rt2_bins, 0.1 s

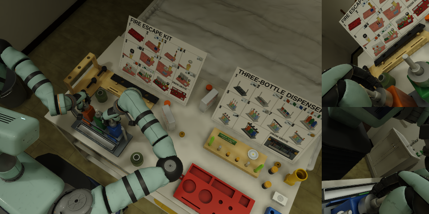R 430 -74 155, 0 0 -100, -58 81 0, 28, tips 12 18 105, 20 59 106, 6 58 106. L 430 76 156, 0 0 -100, -98 -22 0, 28, tips 13 -18 104, 21 -59 105, 5 -59 105. Base. Camera 159 -490 1192, 38 24 -89, 54 -84 0

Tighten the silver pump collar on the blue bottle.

0 128 128 128 128 128 116 215 128 130 127 128 128 128 128 128 128 128 128 128 128 128 116 217 128 127 128 127 127 128 128 128 128 128 128 128
